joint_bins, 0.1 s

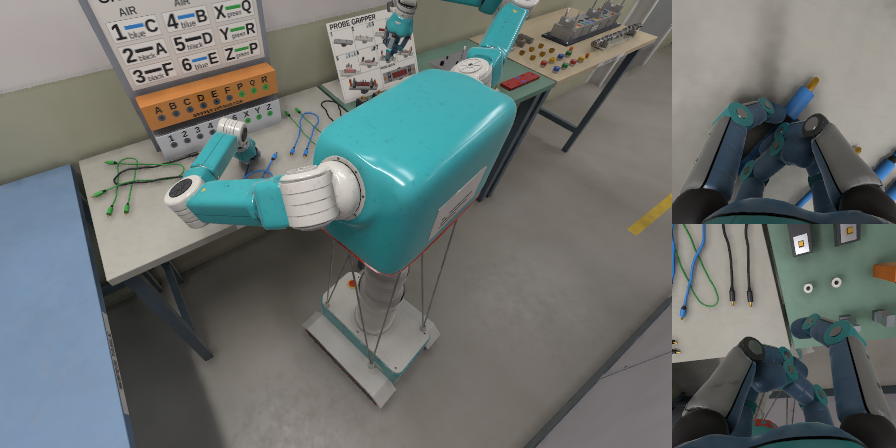R joints 81 100 -59 121 -71 86 22, 381 -383 1113, 19 7 -98, -92 -33 -21, 0, tips 0 14 99, 17 0 123, 0 -15 77, -17 0 123. L joints 58 37 -60 86 -121 60 17, 570 107 850, 38 -34 -86, 65 -56 51, 0, tips 0 -15 98, 7 0 121, 0 15 77, -10 0 121. Torso joints 447. Base. Camera -269 530 1597, 43 -45 -78, -71 -71 1

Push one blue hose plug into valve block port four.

128 128 128 128 128 128 128 0 128 128 128 128 128 128 128 128 128 128 128 128 129 129 128 129 129 129 128 0 128 128 128 128 128 128 128 128 128 128 128 128 128 128 128 128
